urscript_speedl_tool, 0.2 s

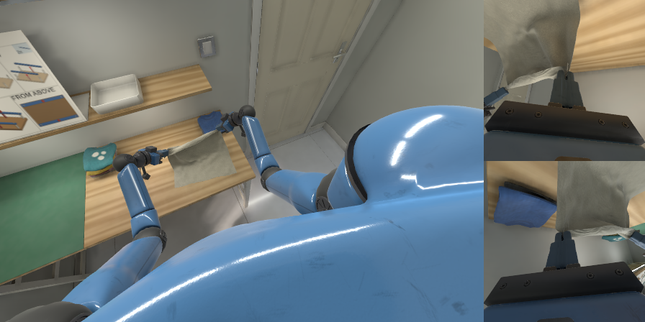R -125 678 594, -67 70 25, -35 -1 -94, 2. L -396 704 448, 25 70 67, -93 0 36, 3. Base. Camera 856, 0 87 49, 100 0 0

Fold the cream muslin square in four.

speedl(in_tool([0.015, -0.057, 0.098, 0.02, 0.13, -0.03]), a=5) # right
rq_move(255) # right
speedl(in_tool([0.015, 0.050, 0.091, 0.01, 0.08, 0.01]), a=5) # left
rq_move(241) # left
set_base([0.000, 0.000, 0.00])
